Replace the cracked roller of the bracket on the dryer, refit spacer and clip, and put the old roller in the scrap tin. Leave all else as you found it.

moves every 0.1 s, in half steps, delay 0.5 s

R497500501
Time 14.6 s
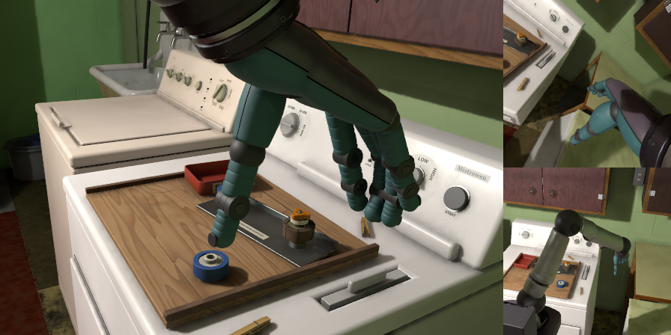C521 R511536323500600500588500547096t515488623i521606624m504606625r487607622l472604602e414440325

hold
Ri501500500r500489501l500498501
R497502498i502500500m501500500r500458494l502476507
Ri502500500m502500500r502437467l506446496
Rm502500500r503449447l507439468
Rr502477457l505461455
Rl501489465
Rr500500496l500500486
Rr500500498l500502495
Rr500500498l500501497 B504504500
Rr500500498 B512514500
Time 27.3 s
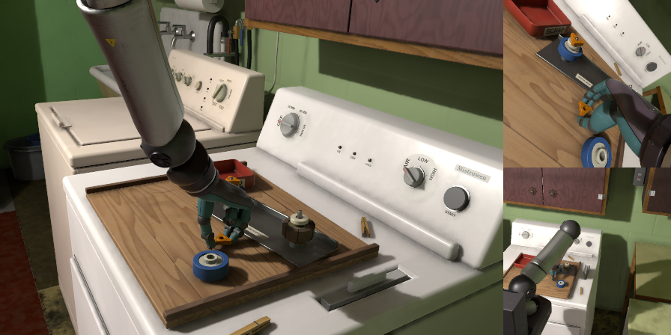C521 R492603431500600500574500567025t516525624i523565626m506565625r490543556l478541551e460478364

R498510499
R499508497
R499502497
hold
hold
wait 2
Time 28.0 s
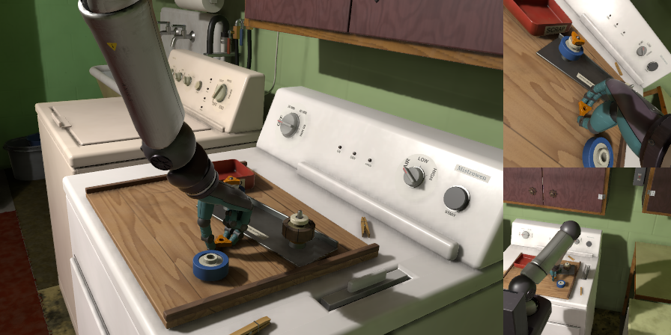C521 R492604431500600500574500567025t516525624i523565626m506565625r490543556l478541551e460479364

hold
R497500498t500511497i500495498m500495498
R497498498t500502500i500499500m500499500
Rt500498500i500502500m500502500
R498496499t500497500i500504500m500504500
R498486499t500493500i500510500m500509500r500499501l500499501
R503472499t500492500i500510500m500510500r500499502
R519448499t500496500i500507500m500507500r500498506l501498505
R539428499i500502500r500499504l501499504
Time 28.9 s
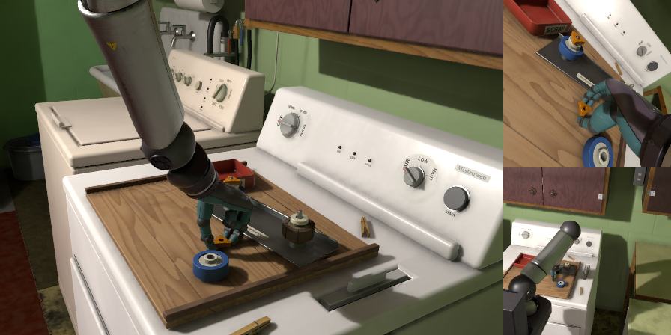C521 R492604430500600500574500567026t516524624i524565625m506565626r490543556l478541551e460479364

R568420501t500502500r500499506l501498504
R592424504m500499500r500499505l501500504
R613436506
R621450506r500500502l500500502
R614472505r500500501l500500501
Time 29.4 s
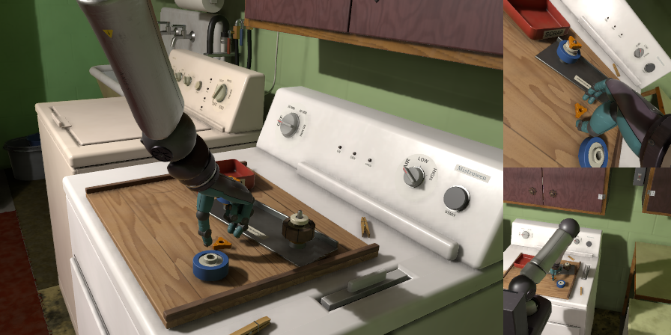C521 R494598431500600500574500567045t515516625i524576626m506576626r490541560l478540554e456472366

R597492504498500499500
R565516502
R534534501
R511542497
R502538497
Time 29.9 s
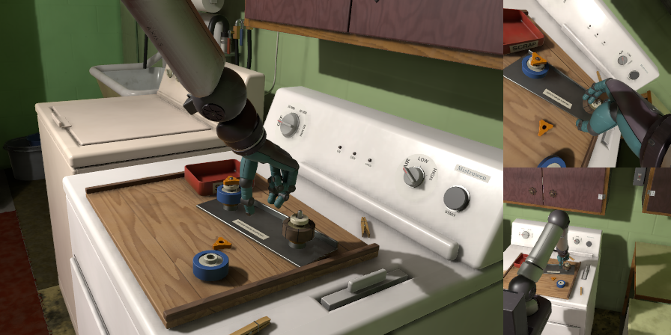C521 R515584432500600500574500567043t516518625i524576626m506576626r490540565l479539559e450467378

R499526497
hold
hold
R497502496
hold
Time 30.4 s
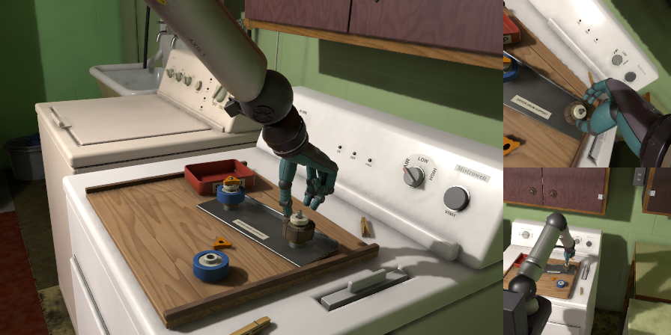C521 R526589432500600499574501567043t516518625i524576626m506576626r490540566l479539559e455475381

hold
R499504497t499505500i500494500m500494500
R501506498
Rt500505500i500494500m500494500
Rt500505500i500494500m500494500
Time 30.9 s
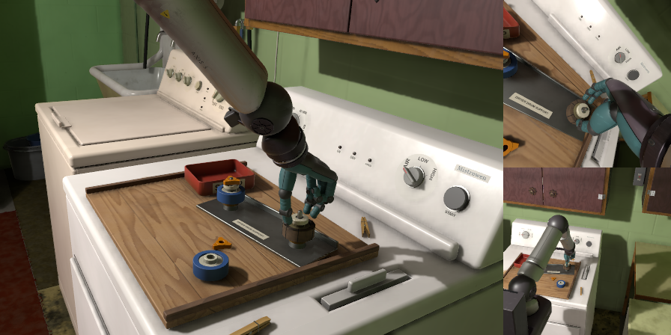C521 R526591432500600500574500567043t516518625i524576626m506576626r490540566l479539559e455476381

R498502499t500505500i500494500m500494500
Rt500505500i500494500m500494500
Rt500501499i500498499m500499499
R498500499t501506499i499497499m500498499
R498490499t501511497i499495498m500496498r500500497l500501498
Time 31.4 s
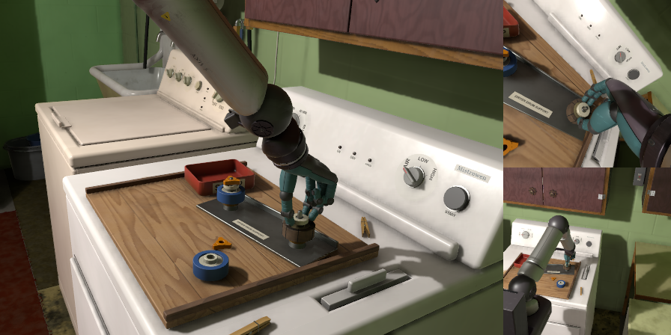C521 R527592432500600500574500567031t515523625i524569626m506569626r490540566l479539559e456477381

R499476497t501513497i499494499m500494498l501500497
R497460496r500500497l501501497
R493454492500498500500i499493498r500500497l501501498
R478466478500492500500l501500498
R461486460500488500500r500500497l500500498
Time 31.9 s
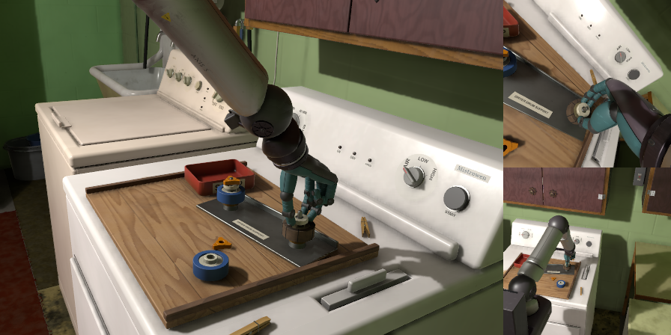C521 R527592432500600500574500567026t515525625i524566626m506565626r490540566l479539559e456477381

R442514440502482501500
R429538426502478501500r500501497l500500498
R426562424502474501500
R431576431502474501500r500501498l500501498
R448580450502476501500
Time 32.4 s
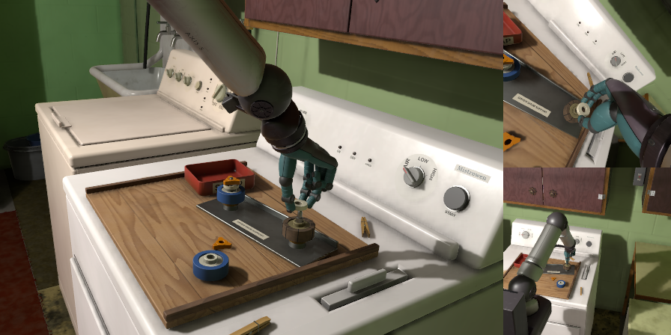C521 R525584431500600499573500569024t515526624i524566625m507565625r490540561l479540555e453471380

R466574467502482501500r500501498
R481558485500488500500
R491540492500494500500
R497522498
hold
